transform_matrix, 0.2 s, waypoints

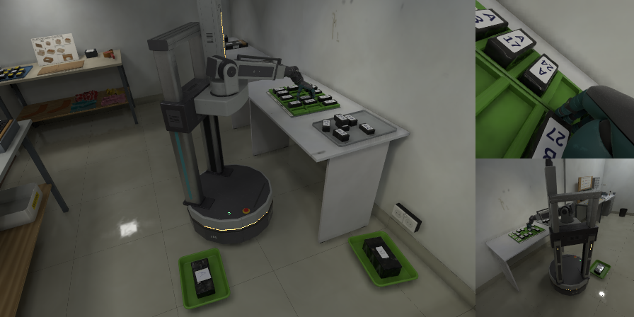R 421 504 761, 0 0 -100, 81 58 0, 89, tips 14 -4 122, 21 101 120, 4 100 123, -13 95 120, -29 95 102. Base. Camera 701 -1399 1587, -33 75 -57, 93 35 -8
matrix: -0.582 0.813 -0.001 0.421 0.813 0.582 0.000 0.504 0.001 -0.001 -1.000 0.761; gripper: 0.089; thumb: 0.014 -0.004 0.122; index: 0.021 0.101 0.120; middle: 0.004 0.100 0.123; ring: -0.013 0.095 0.120; little: -0.029 0.095 0.102
base: 0.000 0.000 0.000

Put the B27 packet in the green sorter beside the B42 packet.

matrix: -0.588 0.809 -0.001 0.421 0.809 0.588 -0.002 0.504 -0.001 -0.002 -1.000 0.761; gripper: 0.091; thumb: 0.014 -0.005 0.122; index: 0.021 0.102 0.120; middle: 0.004 0.101 0.123; ring: -0.013 0.096 0.120; little: -0.029 0.096 0.101
